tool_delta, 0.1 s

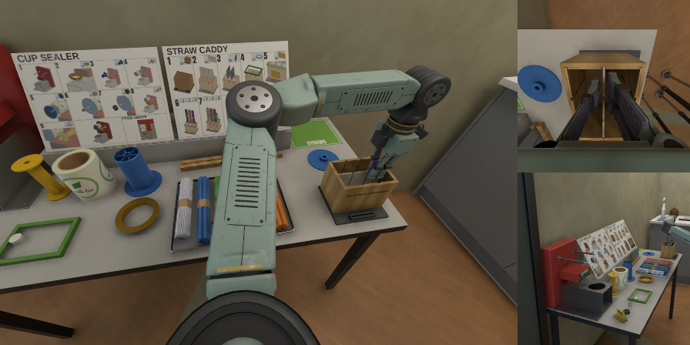R 337 430 426, -1 100 -1, 16 0 -99, 13. Base. Camera 551, 0 72 70, 100 0 0

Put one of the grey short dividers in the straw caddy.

R500500500500500500501
